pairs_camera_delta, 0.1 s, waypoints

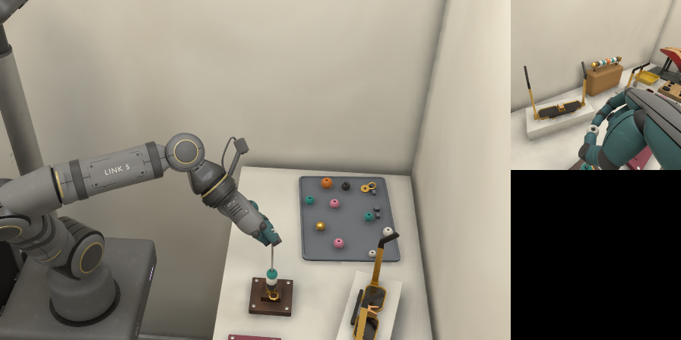R 34 115 1147, 56 47 68, 36 60 -71, 5, tips 15 26 90, 16 49 92, 6 38 52. Base. Camera 1824, 0 -76 -65

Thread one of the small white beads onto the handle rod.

position x=+1 y=+69 z=+59 grip=-5 thumb thumb_x=+0 thumb_y=+6 thumb_z=-2 index index_x=+1 index_y=-6 index_z=-3 middle middle_x=+0 middle_y=+0 middle_z=+0 | base forward=+0 left=+0 turn_left=+0.0
